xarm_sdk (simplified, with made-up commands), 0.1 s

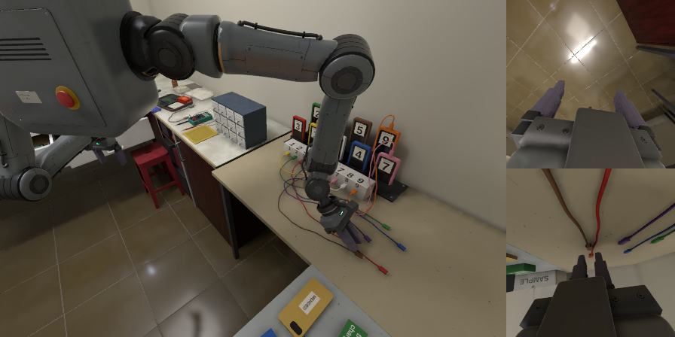R -1 -695 44, -35 -61 -71, 87 -50 0, 18. L 247 305 85, 0 0 -100, 0 -100 0, 94. Base. Camera -455 -503 672, 76 18 -62, 19 -98 -5
right.set_servo_cartesian([-1.2, -694.8, 43.9, -179.9, 45.0, 60.3])
right.set_gripper_position(166)
left.set_servo_cartesian([247.1, 304.6, 84.8, -180.0, 0.0, 0.0])
left.set_gripper_position(850)
base.move(0.0, 0.0, 0.0)

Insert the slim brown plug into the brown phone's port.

right.set_servo_cartesian([-8.1, -707.0, 31.9, -180.5, 45.0, 59.5])
left.set_servo_cartesian([247.1, 304.5, 84.8, -180.0, 0.0, 0.0])
